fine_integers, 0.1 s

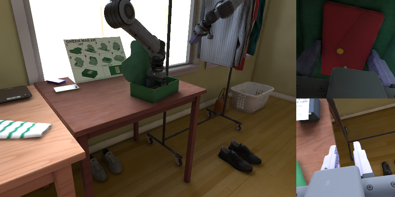R 133 -279 262, 65 0 -76, 0 -100 0, 30. L 40 90 18, 5 2 -100, -96 -28 -5, 89. Base. Camera -832 752 429, 76 -53 -39, -57 -82 1
13302,-27945,26178,29488,-11,10781,3018,4013,8974,1825,-24774,18649,-434,8924,0,0,0

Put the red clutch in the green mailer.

13293,-27949,26179,29478,-18,10811,3018,3952,8944,1839,-24763,18659,-438,9400,-10,4,0
